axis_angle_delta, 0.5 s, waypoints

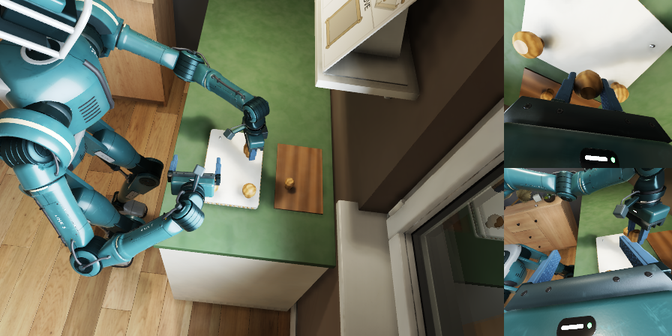R 425 -119 236, -7 95 -31, 100 8 2, 110. L 578 30 107, 2 -1 -100, -31 95 -2, 44. Base. Camera 536 -688 1165, 4 52 -85, 99 9 11

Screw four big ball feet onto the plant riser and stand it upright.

right position: 0.0 0.1 0.0
left position: -6.6 5.5 -0.4; rotation: -0.05 -0.03 1.00 34.6; gripper: 3.4
base: 0.0 0.0 0.0
